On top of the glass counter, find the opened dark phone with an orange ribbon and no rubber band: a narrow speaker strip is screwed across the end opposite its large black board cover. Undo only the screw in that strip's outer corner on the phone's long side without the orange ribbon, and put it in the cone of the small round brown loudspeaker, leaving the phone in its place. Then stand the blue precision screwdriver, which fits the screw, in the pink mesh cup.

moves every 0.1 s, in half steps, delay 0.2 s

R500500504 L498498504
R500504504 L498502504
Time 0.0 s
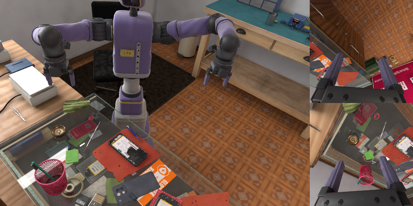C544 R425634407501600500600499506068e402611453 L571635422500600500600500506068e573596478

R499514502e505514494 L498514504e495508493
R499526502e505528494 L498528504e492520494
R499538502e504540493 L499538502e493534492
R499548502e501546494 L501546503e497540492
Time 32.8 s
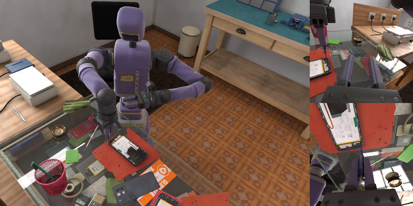C544 R468675386500600500431500427009e442634436 L480668421405500469469500595027e574668463

hold
R499502506
R498498508
hold
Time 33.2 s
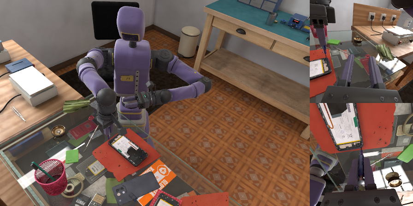C544 R468675386500600500431499427009e442634436 L480668421405500469469500595027e574668463

R499498506
hold
R497502505
R497504505
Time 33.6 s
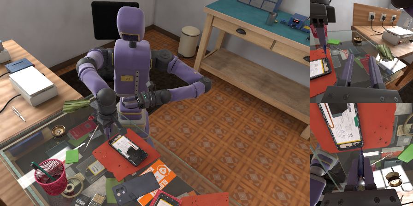C544 R468675386500600500432500427009e442634436 L480668421405500469469500595027e574668463

R497506505
hold
hold
R497506505502454501500
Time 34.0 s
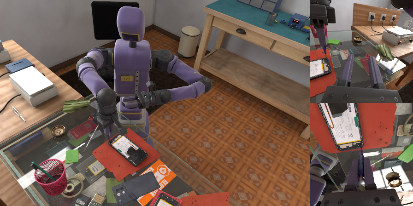C544 R468675387500600500432500427009e441634436 L480668421405500469469500595027e574668463

R497504505502408501500
R497504505503392499500
R497506505503390499500
R497504505503390499500e506508497
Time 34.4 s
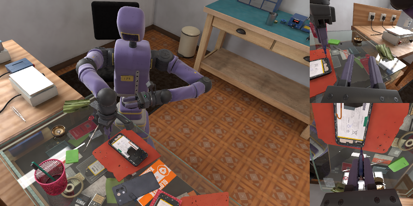C544 R468675386500600500469499405009e441635436 L480668421405500469469500595027e574668463

R497504505503390499500
R499506506502390501500
R499506506502390501500
R497504505503390499500
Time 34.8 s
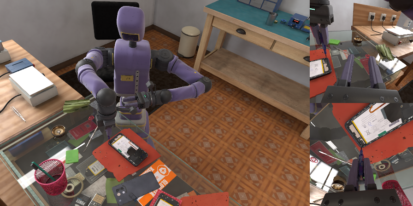C544 R468675386500600499550500413009e441636436 L480668421405500469469500595027e574668463

R497504505503390499500e509506496
R499506506502390501500
R499504506502392501500
R499504506504390502500
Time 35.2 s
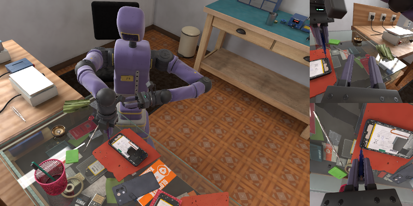C544 R468675386500600499599500488009e440636435 L480668421405500469469500595027e574668463

R499506506504390502500
R497504505502390501500
R496504507503390499500e506506497
R496506507502390501500e507504495
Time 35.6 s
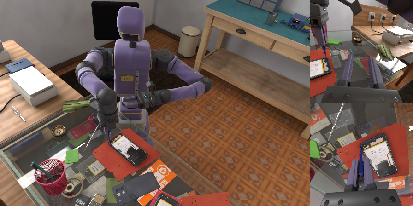C544 R468675386500600499582501557009e440638435 L480668421405500469469500595027e574668463

R497504505502390501500e508510497
R497504505502390501500
R497506505502390501500
R496504507502390501500
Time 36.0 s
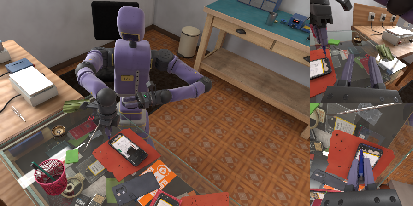C544 R468675386500600500503500600009e440639435 L480668421405500469469500595027e574668463

R497504505502390501500e507506499
R497504505502390501500
R497504505500388500500
R495504504500390500500
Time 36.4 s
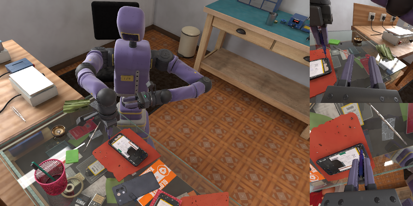C544 R468675386500600500436500577009e440639434 L480668421405500469469500595027e574668463

R495504504502390501500
R497504505502390501500e507502499
R497504505500398500500
R497500505500436500500
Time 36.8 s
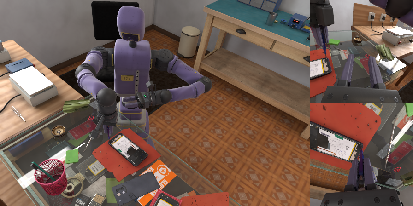C544 R468675387500600500400500504009e440640434 L480668421405500469469500595027e574668463

R498496504500484500500
R498496504500542500500
R497496505498586499500
R498498508498604499500
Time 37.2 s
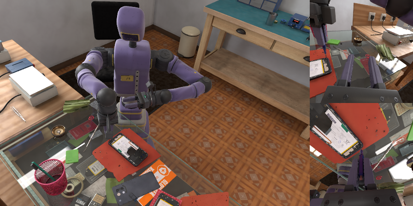C544 R468675386500600500402500481009e440640434 L480668421405500469469500595027e574668463

R499500506498608499500e508498502
R497500505500610500500
R497500505500608500500
R499500506498608499500
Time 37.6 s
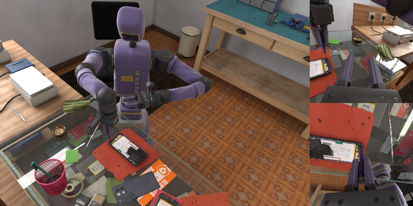C544 R468674386500600500419500558009e440639435 L480668421405500469469500595027e574668463

R497500505498610499500
R497500505500610500500e513498500
R499500506500608500500
R499498506498608499500
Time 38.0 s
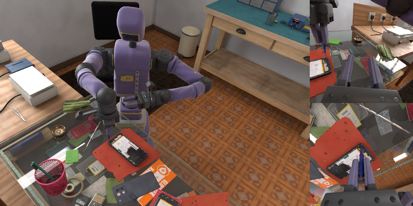C544 R468675386500600500478500598009e440639434 L480668421405500469469500595027e574668463

R497500505498608499500
R497500505498608499500e510498498
R497500505500610500500
R497498505500610500500
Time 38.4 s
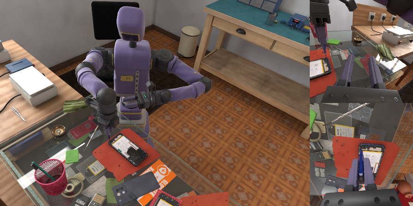C544 R468675386500600500565500576009e440638435 L480668421405500469469500595027e574668463

R497500505498608499500
R497500505498608499500e506498501
R497500505498608499500
R497498505498608499500
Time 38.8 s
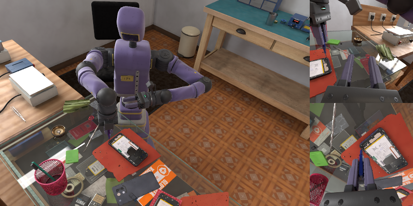C544 R468675386500600500600500503009e441637435 L480668421405500469469500595027e574668463

R496500507498610499500
R496500507498610499500e509496500
R497500505498608499500
R499498506498608499500
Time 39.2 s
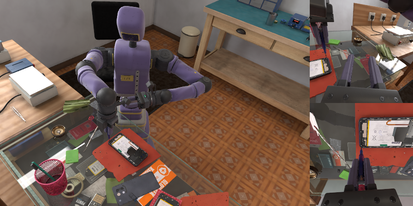C544 R468675386500600500569500428009e441636436 L480668421405500469469500595027e574668463

R499498506498610499500
R497500505498610499500
R497500505500608500500
R497500505500608500500e515496501
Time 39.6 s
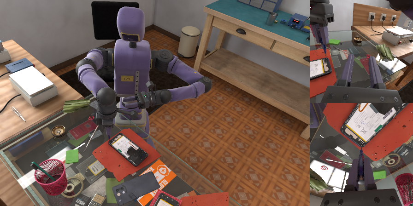C544 R468675386500600500494500400009e441635436 L480668421405500469469500595027e574668463

R499500506498602499500
R499500506497562501500
R497502505500522500500
R497504505500504500500
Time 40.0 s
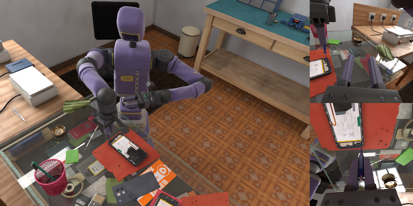C544 R468675386500600500434500425009e442634436 L480668421405500469469500595027e574668463

R497506505
hold
hold
hold
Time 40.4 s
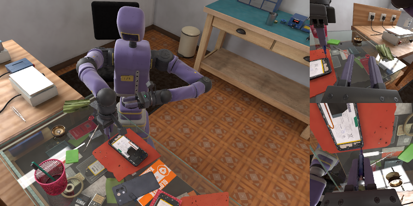C544 R468675386500600500431500428009e441634436 L480668421405500469469500595027e574668463

R497506505500452500500
R497504505500406500500
R498504504502392501500
R498504504503390499500
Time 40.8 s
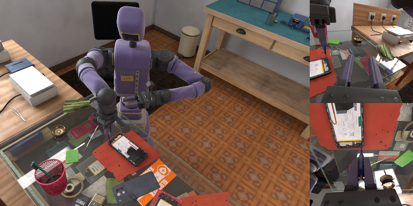C544 R468675387500600499451499413009e441634436 L480668421405500469469500595027e574668463

R498504504503390499500
R497504505502390501500e506508497
R499504506502388501500
R499504506503388499500
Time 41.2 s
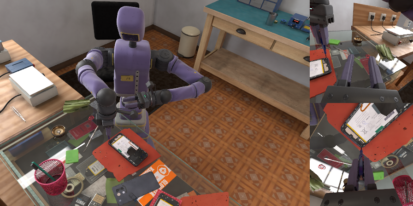C544 R468675386500600500540500408009e441636436 L480668421405500469469500595027e574668463

R497504505503390499500
R497504505503390499500
R499504506502390501500e508506497
R499504506502390501500
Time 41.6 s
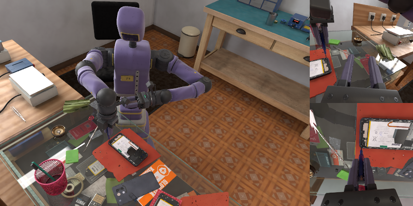C544 R468675386500600500595500467009e440637435 L480668421405500469469500595027e574668463

R499504506502388501500
R499504506502388501500
R497504505502390501500
R497504505502390501500e508506497
